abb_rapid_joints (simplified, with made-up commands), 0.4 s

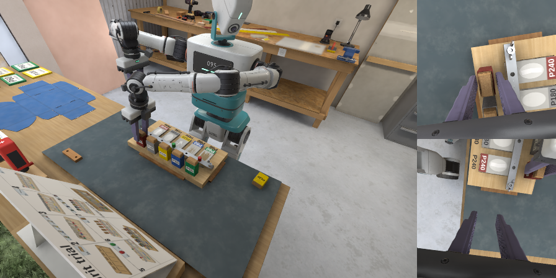R joints 112 58 -88 118 110 -102 -27, 372 -241 1051, 0 1 -100, 100 -1 0, 37. L joints 101 -9 -104 58 112 -75 -27, 490 -128 937, -1 -14 -99, -100 1 1, 37. Torso joints 346. Base. Camera 923 427 1512, -67 -35 -65, -52 85 8
T_ROB_R: MoveAbsJ [111.9,57.8,-88.2,117.8,110.2,-101.8,-27.3], v10, fine, tool0;
T_ROB_R: g_MoveTo 36.6;
T_ROB_L: MoveAbsJ [101.4,-9.4,-104.2,57.9,112.3,-75.4,-26.7], v10, fine, tool0;
T_ROB_L: g_MoveTo 36.7;
Set_torso [346.2];
Set_base [0.0,0.0,0.0];

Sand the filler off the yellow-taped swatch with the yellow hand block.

T_ROB_L: MoveAbsJ [102.5,-9.4,-103.3,57.8,112.5,-76.6,-26.4], v40, fine, tool0;
T_ROB_L: g_MoveTo 41.7;
Set_base [-0.1,0.0,0.0];
